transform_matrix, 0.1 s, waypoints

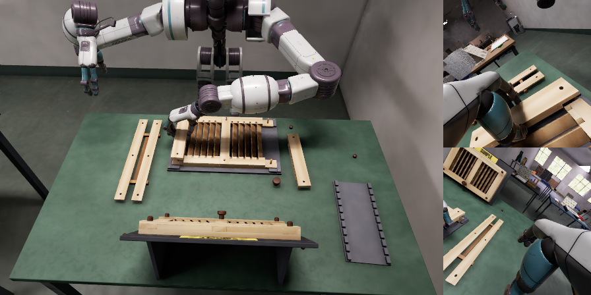R 501 -459 279, 0 0 -100, 100 0 0, 119, tips 21 -14 152, 30 130 154, 6 130 155. L 580 -135 69, 0 -8 -100, 1 100 -8, 44, tips 21 -26 153, 33 -91 155, 9 -91 154. Base. Camera 1493 80 1055, -64 -3 -76, -4 100 0
right matrix: 0.001 1.000 0.002 0.501 1.000 -0.001 -0.005 -0.459 -0.005 0.002 -1.000 0.279; gripper: 0.119; thumb: 0.021 -0.014 0.152; index: 0.030 0.130 0.154; middle: 0.006 0.130 0.155
left matrix: -1.000 0.008 0.005 0.580 0.007 0.997 -0.080 -0.135 -0.005 -0.080 -0.997 0.069; gripper: 0.044; thumb: 0.021 -0.026 0.153; index: 0.033 -0.091 0.155; middle: 0.009 -0.091 0.154
base: 0.000 0.000 0.000

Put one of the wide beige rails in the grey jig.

right matrix: 0.000 1.000 0.001 0.502 1.000 0.000 0.000 -0.459 0.000 0.001 -1.000 0.279; thumb: 0.021 -0.013 0.152
left matrix: -1.000 0.007 0.003 0.581 0.007 0.997 -0.079 -0.136 -0.004 -0.079 -0.997 0.065; gripper: 0.030; thumb: 0.023 -0.049 0.148; index: 0.032 -0.079 0.153; middle: 0.008 -0.079 0.151
